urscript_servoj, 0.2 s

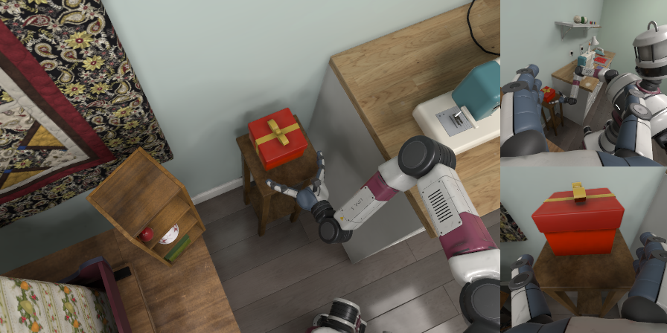R joints 65 62 60 105 164 -88 -132, 503 -506 56, 72 -63 -27, -66 -75 0, 126, tips 0 -88 137, 23 86 139, 0 86 139, -23 86 139. L joints 144 46 60 86 23 -77 16, 430 103 707, -32 -94 -11, -95 32 3, 126, tips 0 76 145, 23 -74 147, 0 -74 147, -23 -74 147. Torso joints 237. Camera 464 -55 1278, 13 -31 -94, -92 -38 0
servoj([1.1317, 1.0815, 1.0444, 1.8324, 2.8612, -1.5415, -2.3076]) # right
rq_move(0) # right
set_thumb([0.000, -0.088, 0.137]) # right
set_index([0.023, 0.086, 0.139]) # right
set_middle([0.000, 0.086, 0.139]) # right
set_ring([-0.023, 0.086, 0.139]) # right
servoj([2.5163, 0.8072, 1.0426, 1.4950, 0.3958, -1.3420, 0.2793]) # left
rq_move(0) # left
set_thumb([0.000, 0.076, 0.145]) # left
set_index([0.023, -0.074, 0.147]) # left
set_middle([0.000, -0.074, 0.147]) # left
set_ring([-0.023, -0.074, 0.147]) # left
set_torso([0.237])

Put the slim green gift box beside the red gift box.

servoj([1.0780, 1.0732, 1.1462, 1.8520, 2.8654, -1.5312, -2.3442]) # right
set_thumb([0.000, -0.075, 0.145]) # right
set_index([0.023, 0.075, 0.146]) # right
set_middle([0.000, 0.076, 0.146]) # right
set_ring([-0.023, 0.076, 0.146]) # right
